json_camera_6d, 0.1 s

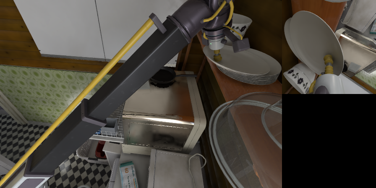R 242 -110 450, 40 56 72, -80 60 -2, 40. Camera 2006, 2 -72 -69
{"arm": {"position": [0.242, -0.110, 0.450], "rotation": [0.442, 0.568, -0.694, -0.800, 0.599, -0.020], "gripper": 0.040}}

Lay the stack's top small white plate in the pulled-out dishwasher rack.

{"arm": {"position": [0.247, -0.113, 0.448], "rotation": [0.441, 0.564, -0.698, -0.792, 0.610, -0.008], "gripper": 0.040}}
